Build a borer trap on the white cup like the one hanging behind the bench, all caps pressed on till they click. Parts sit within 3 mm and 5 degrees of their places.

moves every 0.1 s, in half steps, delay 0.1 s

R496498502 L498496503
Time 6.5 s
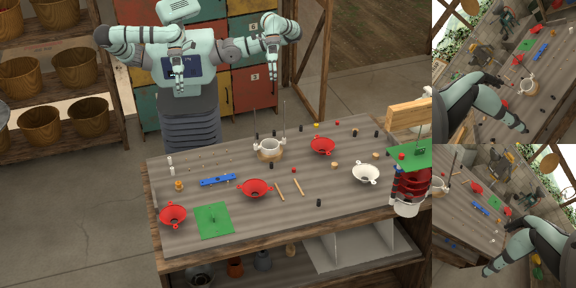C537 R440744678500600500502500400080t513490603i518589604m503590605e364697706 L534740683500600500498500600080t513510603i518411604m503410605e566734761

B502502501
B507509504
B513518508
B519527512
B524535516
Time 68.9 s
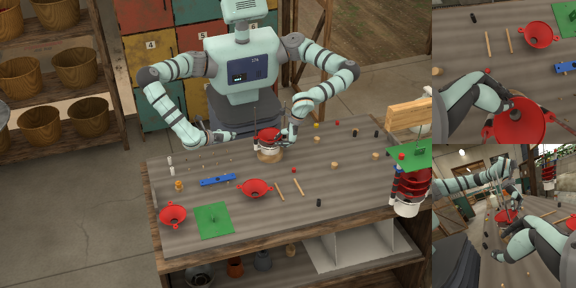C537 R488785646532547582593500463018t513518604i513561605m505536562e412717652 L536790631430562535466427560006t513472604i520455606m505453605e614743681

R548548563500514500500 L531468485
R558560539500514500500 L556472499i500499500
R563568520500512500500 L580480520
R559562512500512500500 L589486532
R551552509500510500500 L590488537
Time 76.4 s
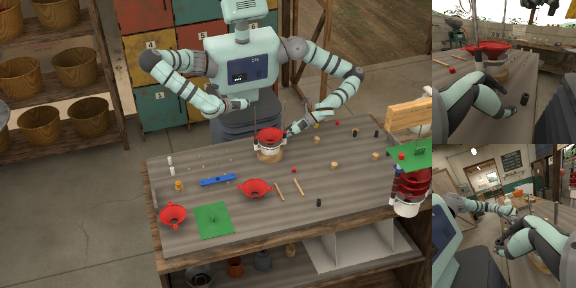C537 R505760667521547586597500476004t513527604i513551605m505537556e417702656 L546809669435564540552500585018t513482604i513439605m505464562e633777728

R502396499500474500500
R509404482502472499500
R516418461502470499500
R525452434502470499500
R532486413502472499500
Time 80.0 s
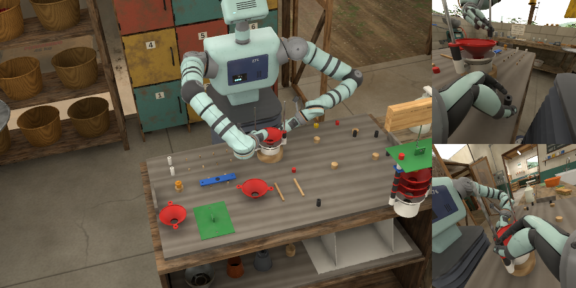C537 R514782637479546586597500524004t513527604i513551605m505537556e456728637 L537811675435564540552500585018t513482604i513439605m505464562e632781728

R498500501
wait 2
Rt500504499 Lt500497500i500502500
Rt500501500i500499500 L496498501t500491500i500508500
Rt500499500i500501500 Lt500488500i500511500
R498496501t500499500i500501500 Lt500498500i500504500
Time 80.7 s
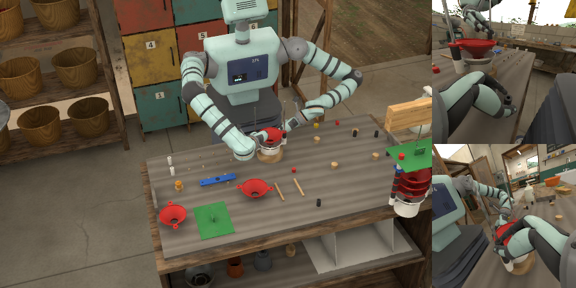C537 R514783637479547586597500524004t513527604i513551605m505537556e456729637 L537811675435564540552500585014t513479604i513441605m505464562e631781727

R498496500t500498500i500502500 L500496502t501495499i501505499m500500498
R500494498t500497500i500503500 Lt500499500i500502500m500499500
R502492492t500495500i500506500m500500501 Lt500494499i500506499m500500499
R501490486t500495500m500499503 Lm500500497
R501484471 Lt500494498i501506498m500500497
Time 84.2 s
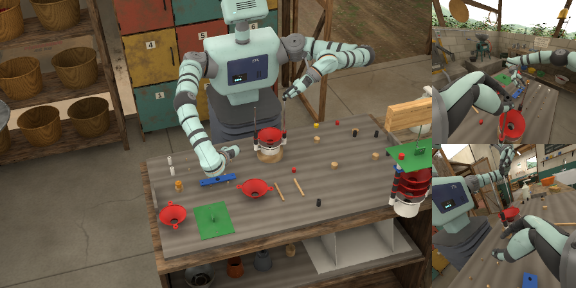C537 R486784618479547586597500524015t512520604i513559605m505536562e447739636 L545744645427565522528500596004t513473604i513449605m505463556e634740706

R498496508
hold
hold
hold
L499496504499500498500
L499496504498500493500
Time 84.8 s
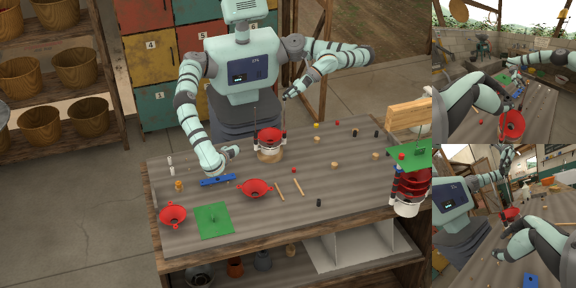C537 R486784618479547586597500524015t512520604i513559605m505536562e447739636 L545744645427565521528500596004t513473604i513449605m505463556e634740706

L499500504
L499502504
L500506502
L500508502
L498510501
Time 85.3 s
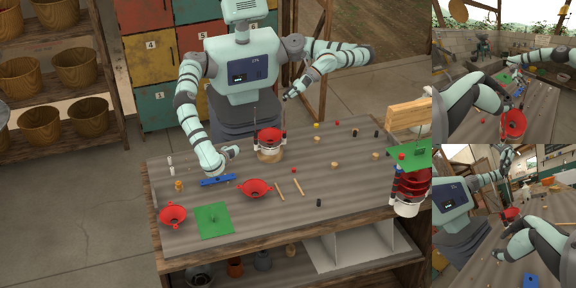C537 R486784618479547586597500524015t512520604i513559605m505536562e447739636 L545745645429567521528500596004t513473604i513449605m505463556e634740707

L498512501
L499518504
L499524504
L500532502
L500544502
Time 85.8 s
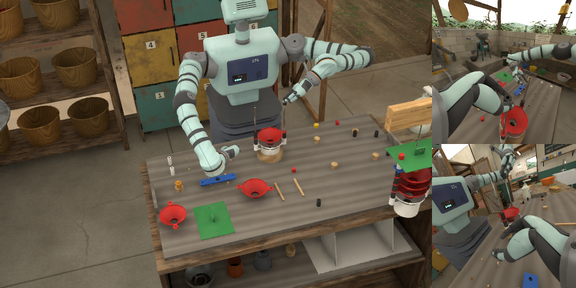C537 R486784618479547586597500524015t512520604i513559605m505536562e447739636 L545750645429567521528500596004t513473604i513449605m505463556e635743707

L500560502
L498574501
L497582503
L499582504
L500568502
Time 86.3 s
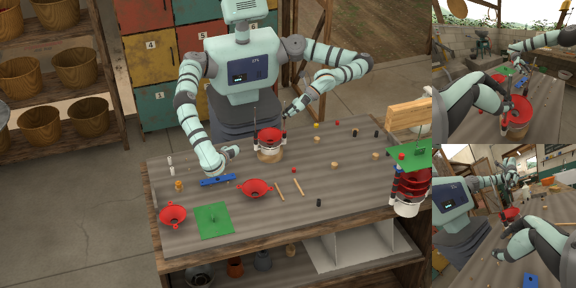C537 R486784618479547586597500524015t512520604i513559605m505536562e447739636 L545769645429567521529500596004t513473604i513449605m505463556e635753709

L497552503
L499534504t502494499m500500499
R499498506 L500518502
hold
L500500502
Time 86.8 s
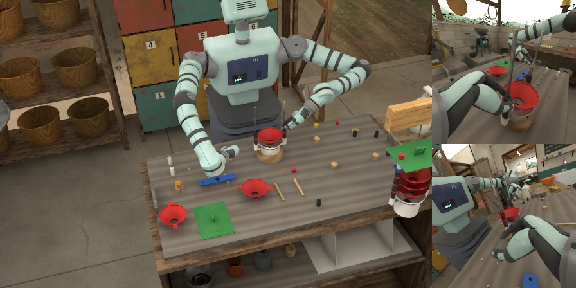C537 R486784618479547586597500524015t512520604i513559605m505536562e447739636 L545782646429567521529500596004t513473604i513449605m505463556e634761711

hold
hold
Lt500495499
Rt500496501i500505501m500500504
Rt500487502i500511502m499504519
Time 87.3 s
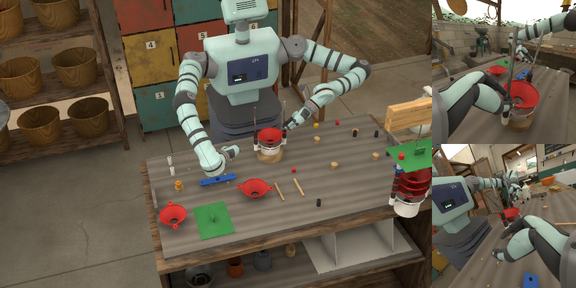C537 R486784618479547586597500524015t512520604i513559605m505536562e447739636 L545783645429567521528500596004t514473605i513449605m505463556e634761711

Rt500477500i502522500m498523536
Rt500475498i506524498m499547537
Rt501481497i505518497m500544523 Lt499494498
Ri505510498m502532507
Rm502515500
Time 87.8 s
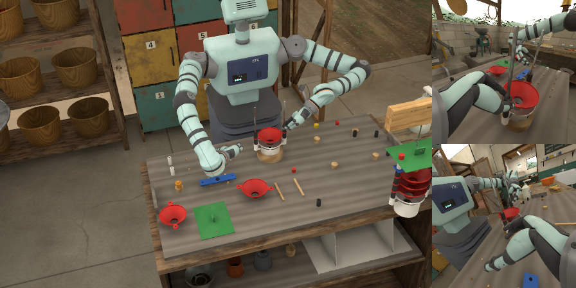C537 R486784618479547586597500524065t512497605i516583606m503566603e447739636 L545783645429567521528500596004t514473605i513449605m505463556e634761711

hold
Rt500499500
hold
Rm500501500
R499498504t500508501i500497501m500496500 Lt500496499i500504499
R502500500501506504500t500512501i500491501m500490500 L498498501t500499500i500501500
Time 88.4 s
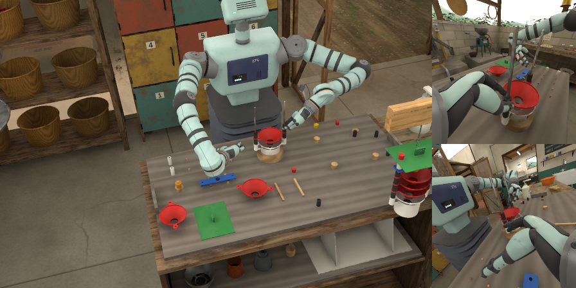C537 R486784618479547586597500524080t513489603i520590604m506589605e447739636 L545783645429567521528500596004t513473604i513449605m505463556e634761711

R505502495502512509500t500512501i500489501m500488500 Lt500501500i500499500
R511504490505516514500t500512500i500488500m500488500 Lt500501500i500499500
R514508487506522518500t500513500i500489500m500488500 L500496502t500502500i500498500
R514510485507526520500t500513500i500489500m500488500 L502494500t500503500i500497500
R515510483507528522500t500513500i500489500m500488500 L506494501t500507500i500494500m500500501
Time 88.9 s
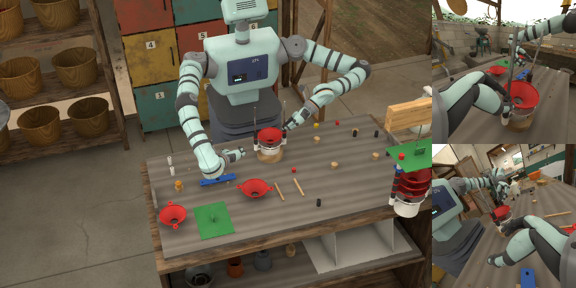C537 R488785615486542590599509512055t513507605i520574605m506573605e448741636 L545783645429567521528500596006t512474605i513447605m505463556e634761711

R515510483507530522500t500510500i500488500m500488500 L510492500t500507500i500493500m500501503
R515510483509530523500t500501500i500499500m500499500 L517488496m500502503
R515510483509530523500t500504499i500498499m500498499 L532484485500498500500m500500505
R515510481506530524500t500503500i500496500m500497500 L544484472500494498500
R515508479507528522500t500502500i500496500m500497500 L541498444501484496500m500499503
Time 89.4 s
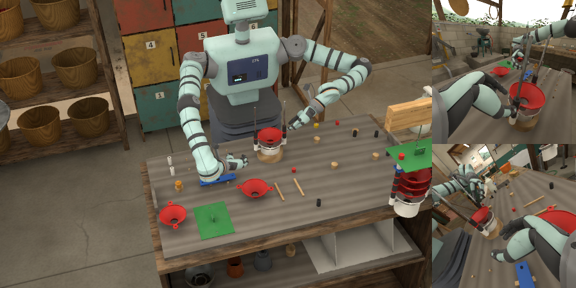C537 R494789609505532595593533484031t513519604i520563605m506562605e450743636 L551780642429567520527500596017t512482605i513440605m505464560e635759713

R514506477507530520500t500503500i500496500m500497500 L533512417499476494500
R511504472505532520500t500499500i500499500m500501500 L525518405500472492500
R510502469506532518500t500504500i500498500m500498500 L524520405500470490500
R510500469506534516500t500499500i501500500m500501500 L523522407500470492500
R510498467506534516500t500504500i500498500m500498500 L523522407500470492500
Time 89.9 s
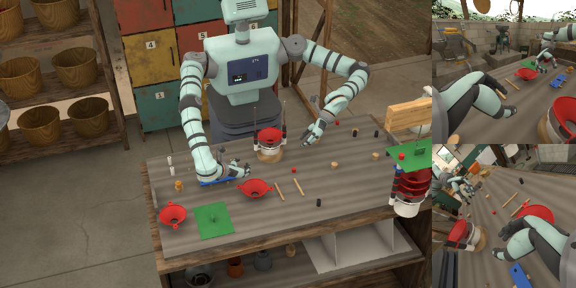C537 R498791601524529593578550464025t513521604i520558605m506559605e452743636 L559784621430571507507498600018t512482605i513440605m505464562e631759704

R508496467504534517500t500499500i500499500m500499500 L525522405500470492500
R510496467504534517500 L525522405500468492500
R510496467506534516500 L523524407499468489500
R510498467506534516500i500501500 L523530407499470489500
R508500467504534516500e500502502 L523536409500470492500
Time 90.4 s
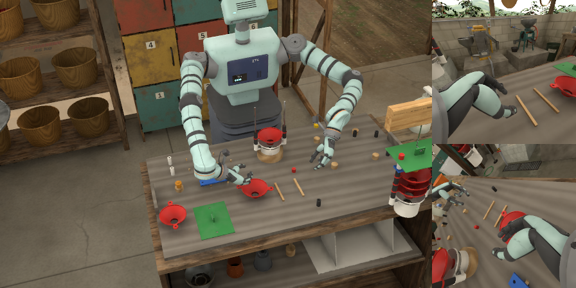C537 R502791589551530581551565444023t513521604i520557605m506557605e452741636 L567792591437576487477497597018t512482605i513439605m505464562e621760690

R508502467503536513500e498498501 L521540415500470492500
R504506466501536511500 L516536426498472491500
R502510467501536511500 L512532441498476491500
R502514467500538508500 L510524459499482494500
R500516467499538506500 L506514475499488496500
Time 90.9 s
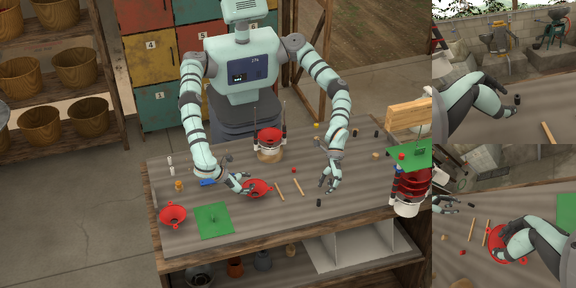C537 R505794578571534561522571434024t513521604i520558605m506557605e452739636 L573803570446580474455499589018t512482605i513439605m505464562e603762677

R498518467499538506500 L503506488
R500518467497538505500
R503516472497534505500
R501512478499528506500
R502506484499520504500
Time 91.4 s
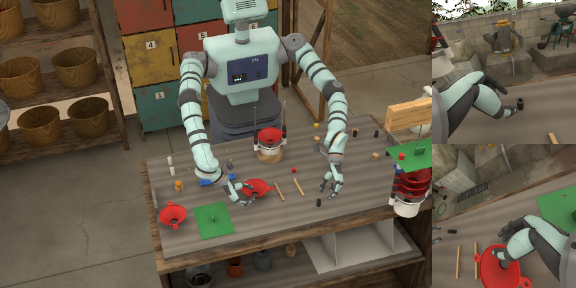C537 R505800568585538536498571430024t513521604i520558605m506557605e452737636 L574804567448581472452500588018t512482605i513439605m505464562e597762674

R500504492500512502500
R500500498500506502500
hold
hold
hold
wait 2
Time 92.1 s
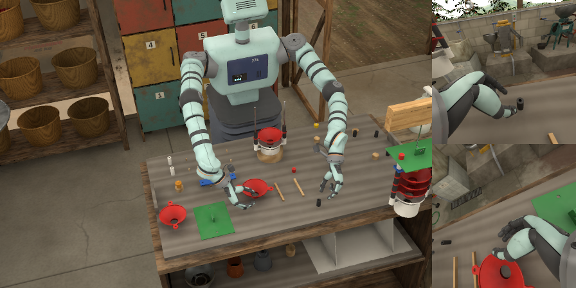C537 R505801564587540527488571430024t513521604i520558605m506557605e453737636 L574804567448581472452500588018t512482605i513439605m505464562e597762674

L499494506
hold
hold
R501496506
R499500512
R500506518
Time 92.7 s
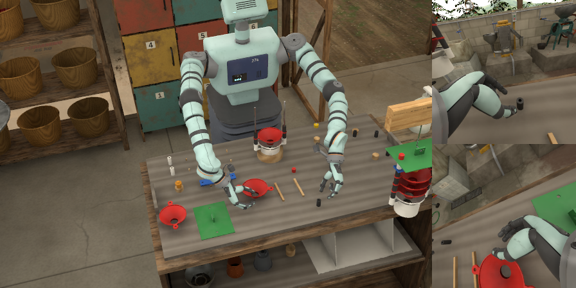C537 R505801564587541527488571430024t513521604i520558605m506557605e453737636 L574804568448581472452500588018t512482605i513439605m505464562e598762674

R501512523
R502514525500502500500
R502514523
R501512521
R500508516
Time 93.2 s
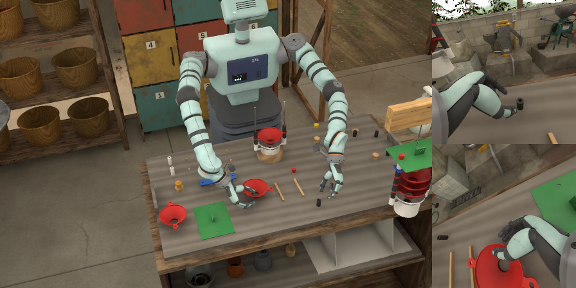C537 R506805569588540526488571430024t513521604i520558605m506557605e451733636 L574804568448581472452500588018t512482605i513439605m505464562e598762674

R501504511
R501500506
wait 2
Rt500505500i500495500m500496500
R500498502
Ri500495500m500495500
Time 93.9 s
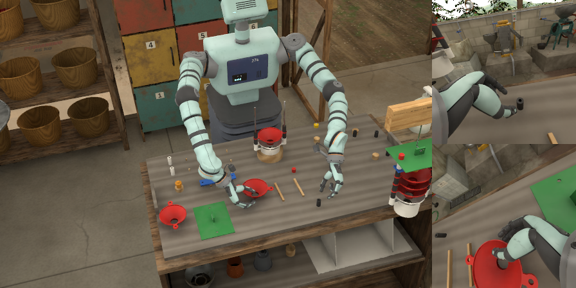C537 R506807571588540526488571430023t513521604i520558605m506557605e450733636 L574804568448581472452500588018t512482605i513439605m505464562e598762674

Rt500504500i500495500m500495500
Rt500504500i500495500m500495500
Rt500504500i500494500m500495500
Rt499504500i500494500m500495500
Rt499504500i500494500m500495500
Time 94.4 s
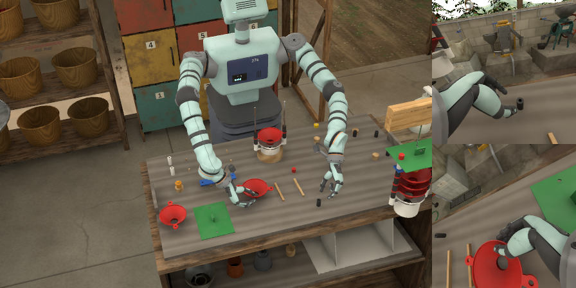C537 R506807571588540526488571430007t513529604i520549606m506549605e450734636 L574804568448581472452500588018t512482605i513439605m505464562e598762674

Rt500504500i500494500m500495500
Rt500505500m500496500
Rt500505500
R501494504t500504499i499497499m500499499
R501488504t501508497i499496499m499497498
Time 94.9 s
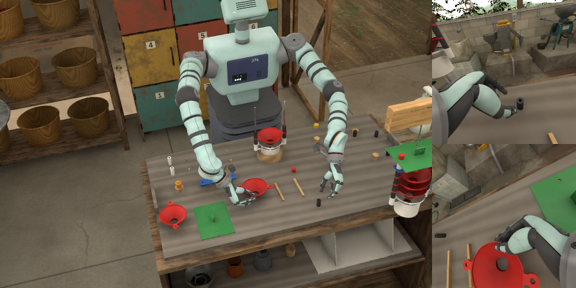C537 R506807571588540526488571430000t512533605i521542606m506543606e450733636 L574804568448581472452500588018t512482605i513439605m505464562e598762674

R499478504t501510495i498495498m499496497
R501460506500498500500
R505442514t502511497i498495498m500494498
R511426532500494500500t502510497
R518414546500488500500 L501496506
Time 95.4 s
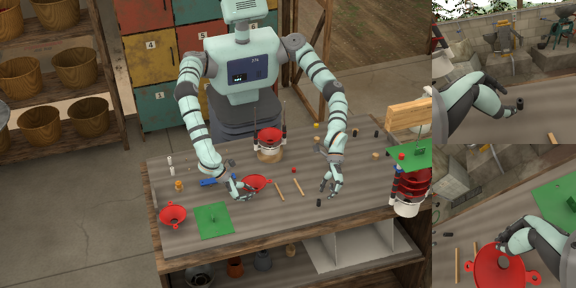C537 R506800572588540527488571430000t512534604i520541605m505543605e449726637 L574804567448581472452500588018t512482605i513439605m505464562e598762674

R522412553500486500500
R523412555500486500500
R523412555500484500500
R521414555500484500500
R521414555500486500500
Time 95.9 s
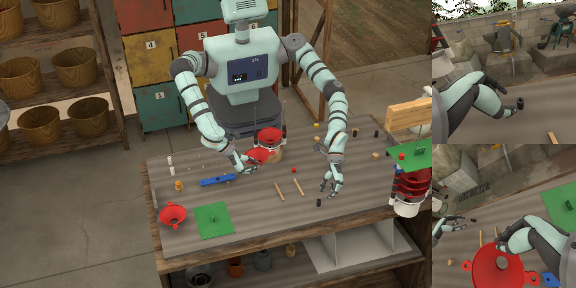C537 R511779584584541535495570429000t512534605i520542605m506543606e447705644 L574804568448581472452500588018t512482605i513439605m505464562e598762674

R523414557500486500500
R524414560500486500500
R524414560502486500500
R522416559502486500500
R524422562500486500500e496464534
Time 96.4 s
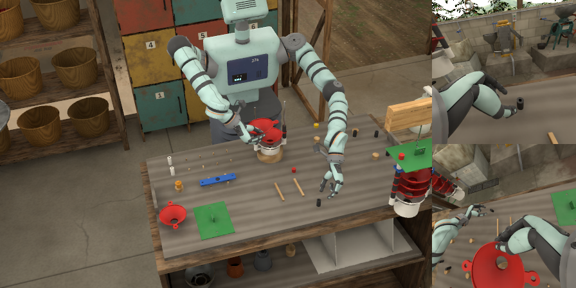C537 R518754601579541546505570429000t512534605i520542605m506543606e447688655 L574804568448581472452500588018t512482605i513439605m505464562e598762674

R529438573500486500500
R533458584502484500500
R536480589500486500500
R536502587500488500500i499495498m499494496
R525526564500490500500
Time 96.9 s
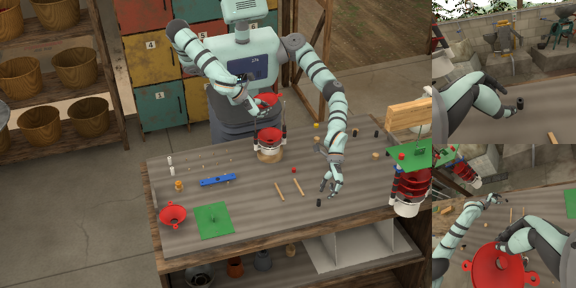C537 R527741622572541556514570430000t512534605i520542605m506543606e446678666 L574804568448581472452500588018t512482605i513439605m505464562e598762674

R512540534
R504536516
R501522506502498500500
R499510504t501511496i499496499
hold
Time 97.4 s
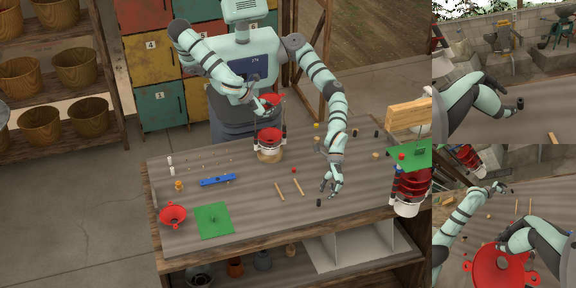C537 R531749631569541559517571431000t513534605i521541605m506542605e448678665 L574804568448581472452500588018t512482605i513439605m505464562e597762674

hold
hold
hold
hold
R498498500
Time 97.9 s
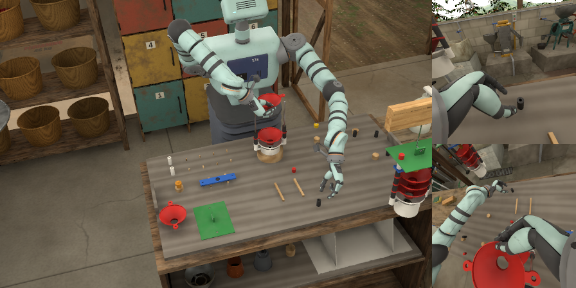C537 R531749631569541560517571431000t513534604i521542605m506542605e448678665 L574804568448581472452500588018t512482605i513439605m505464562e598762674

R498498500
hold
hold
R500500502501506506500
R500504500501510513500
R502504500501510515500
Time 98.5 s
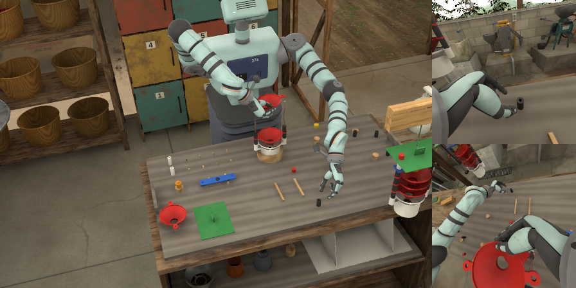C537 R530750631569541559516571431000t513534604i521542605m506543605e449678666 L574804568448581472452500588018t512482605i513439605m505464562e598762674

R501502502501510513500
hold
R500498502501502502500
Rt502511496
R498498501
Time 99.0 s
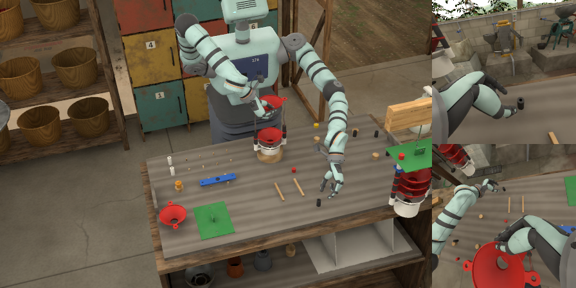C537 R531751630569547554504573432000t513534604i521542605m506543605e454675669 L574804568448581472452500588018t512482605i513439605m505464562e598762674

hold
hold
R499496504
R499496506
hold
hold
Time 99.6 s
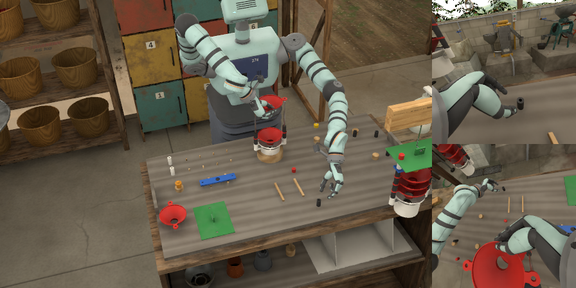C537 R531751630569547554504573432000t513534604i521542605m506543605e454675669 L574804568448581472452500588018t512482605i513439605m505464562e598762674

hold
R500500500498500500500 L493502502
R498502500 L486508499
R498502500 L481514495
R498504501 L481516495
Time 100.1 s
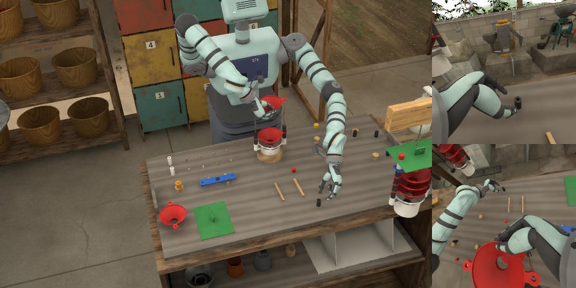C537 R531752630569548554504573431000t513534604i521542605m506543605e454675669 L572806567448581472452500588018t512482605i513439605m505464562e596762673

R500506502 L481514495
R499508504 L484512496
R499510504 L490508500
R500510502e496512484 L491502502
R500508502e496512484 L495498503
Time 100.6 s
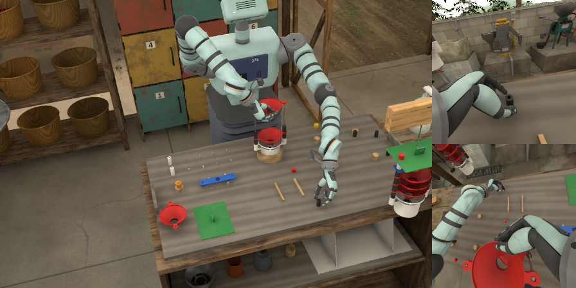C537 R531755630569548554504573431000t513534604i521542605m506543605e455676667 L568810565448581472452499588018t512482605i513439605m505464562e589764671

R500506502e500510490
R500504502e504506493
hold
hold
hold
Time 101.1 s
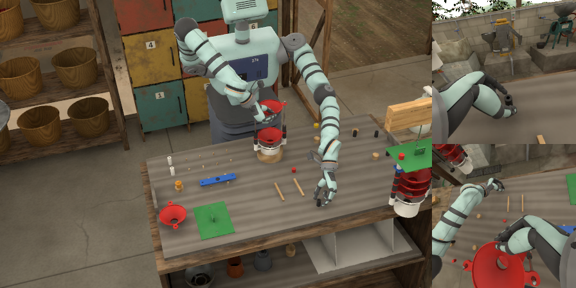C537 R531756630569548554504573431000t513534604i521542605m506542605e454678666 L568810565448581472452500588018t512482605i513439605m505464562e588764671

R499508504
R499522504
R500538502
R500554502
R500568502t503511496
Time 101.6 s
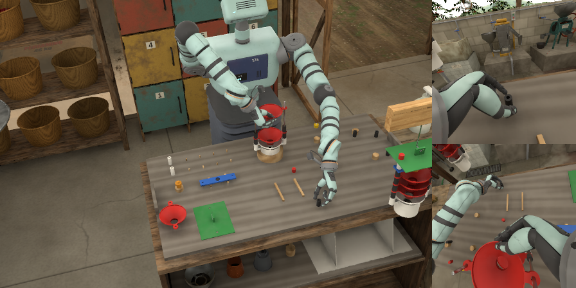C537 R531762630569548554504573431000t513534604i521542605m506542605e454680663 L568811565448581472452500588018t512482605i513439605m505464562e588764671

R498576501
R498566501500500500500e513542464
R500552502
R499534504
R499516504
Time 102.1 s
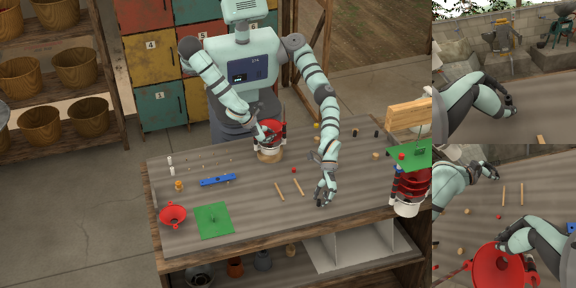C537 R531781630569547555504573432000t513534604i521542605m506542605e457690653 L568811565448581472452500588018t512482605i513439605m505464562e588764671

R500504502
R500500502
hold
hold
Rt502509497i499497499m499495498 Lt501496500i500502500
R500498502t501503499i499499499m499498499 L497496503t501491500i500508500
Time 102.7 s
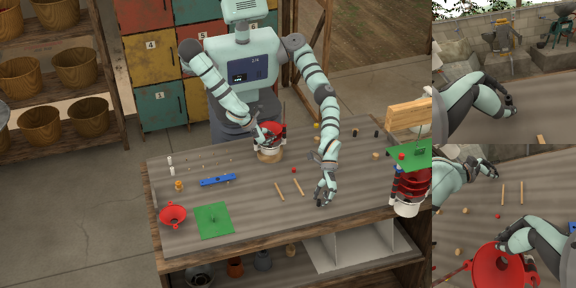C537 R531783630569548554504573431000t513534604i521542605m506542605e457692652 L568811565448581472452500588018t512482605i513439605m505464562e588764671

R500496502t500499500i500501500m500501500 Lt500488500i500511500
Rt500499500 Lt500496499i500503499
R500494500t500498500i500502501m500502500 Lt500499500i500501500
R500492498t500498500i500503501m500502500 Lt500498499i500503499
R501488494t500494500i500506500m500506500 Lt501494499i501507499m500500498
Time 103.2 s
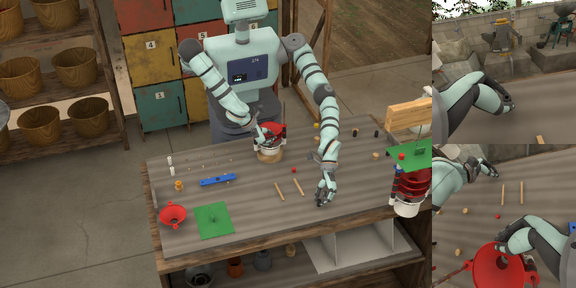C537 R531783630569547554504573431000t513532605i521544606m506544605e457692652 L568811564448581472452500588006t513474604i513446605m505464562e588764671

R501482488t500491500i499511500m500510500 Lm500500497
R499470477500498500500t500494500
R492460467500494500500i499507499m499505500 Lt500495499m500500497
R469450459500486500500
R445442456500480500500 L499494506m500500497
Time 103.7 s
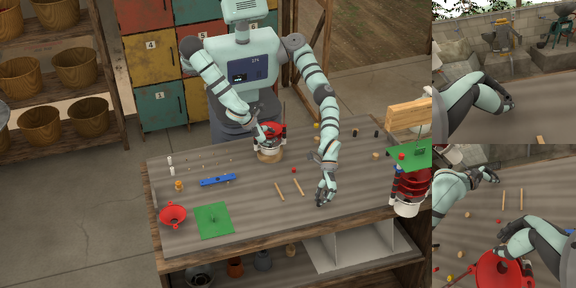C537 R531778625568547555505573432017t513524605i521554606m506554605e458690654 L568811564448581472452500588004t513472604i513449605m505464559e588764671

R433440453500476500500 L499486506
R431442454500474500500 L496474507
R431442454500474500500 L495458513500504500500
R431444454500474500500i500499500 L494442523500510500500
R431448454500474500500 L488430547500518500500
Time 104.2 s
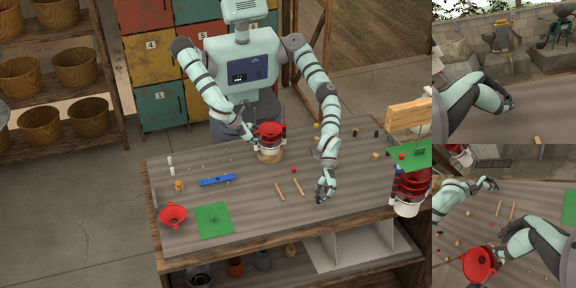C537 R513761611554547569520573434018t513524605i520555605m505555605e449690653 L567806565448581472453500588003t513472605i514449605m506463556e591762671

R433452455500474500500 L483426570500528500500e578480534
R440460460500478500500e485552468 L480424582500532500500e573474537
R447470466500482500500e489554468 L477424583500534500500
R457480475500486500500 L476424581502534500500
R473488485500490500500 L476424579502534500500
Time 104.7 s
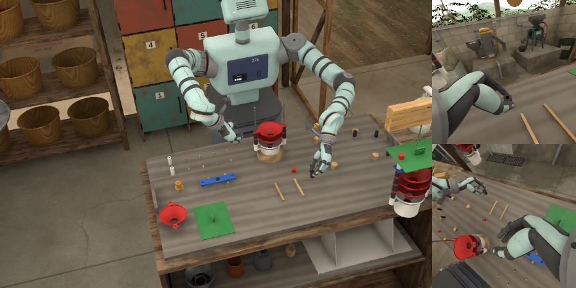C537 R495750599538548579534573440018t513524605i520554605m505555605e444701647 L563787583444581485475501597003t513472605i514449605m506464556e611756680

R487492495 L476422579501534502500
L478422581501536502500
L478424581502536500500
L476424581502534500500
L474424578502534500500
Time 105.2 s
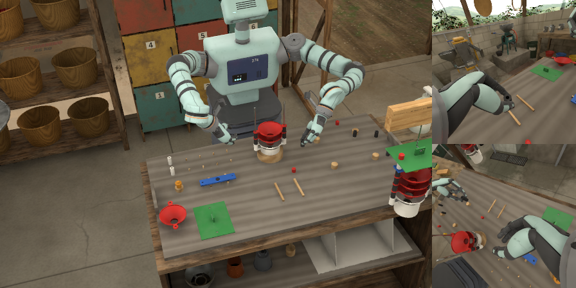C537 R491749596535548581536573442018t513524605i520554605m505555605e444704645 L556767604442581503506500600003t513472605i514449605m506464556e621748688

L474424578501534502500
L476426581501534502500
L475426583500534500500
L475434586500532500500
L474446588502530500500
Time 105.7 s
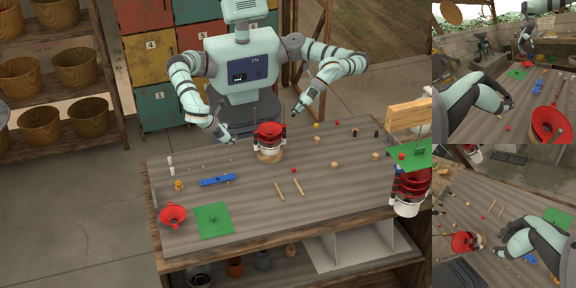C537 R491749596535548581536573442018t513524605i520554605m505555605e444704645 L550747626446582520536500593003t513472605i514449605m506464556e626739693

L476474579502524500500
L480500563501516502500
L488514540
L495514521502504500500
L498506510
